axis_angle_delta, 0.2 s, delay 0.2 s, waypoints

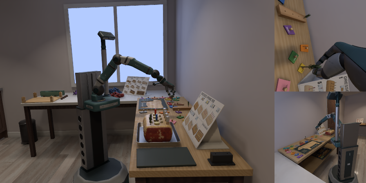R 641 355 202, 46 -20 -87, 41 91 0, 4, tips 15 32 125, 16 57 126, 7 45 65. Base. Camera 1600 -1006 559, -70 69 -19, 71 71 -3

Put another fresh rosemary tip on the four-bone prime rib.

position: 2.1 -9.5 2.8; rotation: 0.00 0.00 -1.00 4.0; gripper: 0.0; thumb: 0.1 0.8 -0.2; index: 0.1 -0.6 -0.2; middle: 0.0 0.0 0.0
base: 0.0 0.0 0.1
